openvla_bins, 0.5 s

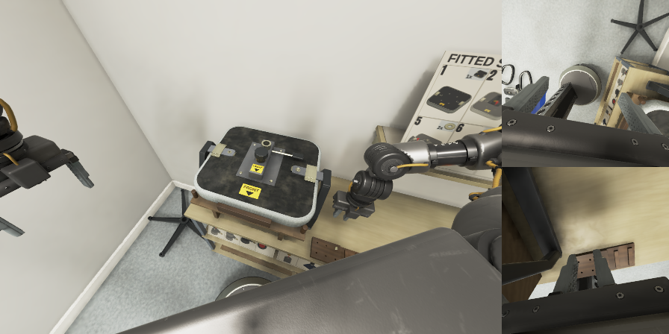R 338 184 630, 0 64 77, 94 25 -21, 26. L -387 71 330, -9 74 66, 34 -60 72, 110. Base. Head -15 50. Camera 751, 0 -64 -77

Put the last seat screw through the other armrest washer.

130 201 131 128 128 128 59 128 128 128 128 128 128 255 128 128 128 128 128
